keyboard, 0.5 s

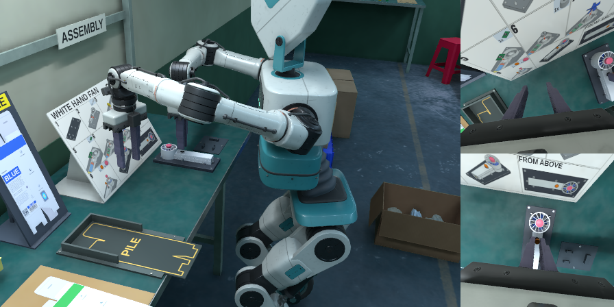R -139 689 1354, 0 100 0, 27 0 96, 13. L -279 647 1157, 0 100 0, 55 0 84, 50. Base. Camera 755, 2 47 88, 100 -4 0

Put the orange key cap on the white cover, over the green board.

R> d1 f9 s1 x3
